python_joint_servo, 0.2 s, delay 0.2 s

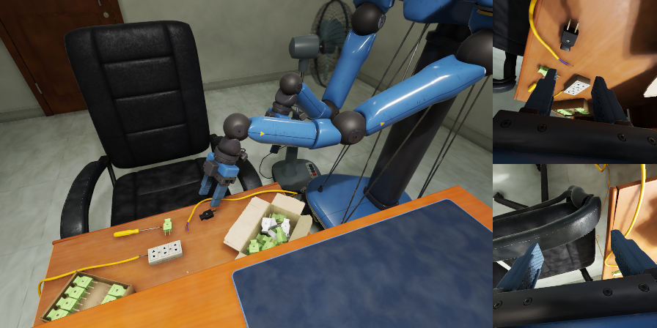R joints -19 16 118 0 -110 19, 535 -58 109, 38 13 -91, -3 99 13, 94. L joints -12 53 50 -15 -77 31, 799 121 104, 47 17 -87, -33 94 0, 50. Torso joints 443. Camera 864 642 660, -25 -72 -64, -94 34 -1
right.servo_j([-0.333, 0.282, 2.058, 0.001, -1.920, 0.334])
right.gripper.move(0.094)
left.servo_j([-0.211, 0.919, 0.868, -0.270, -1.342, 0.549])
left.gripper.move(0.050)
torso.move(0.443)

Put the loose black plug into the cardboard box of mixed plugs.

left.servo_j([-0.190, 0.913, 0.734, -0.147, -1.143, 0.301])
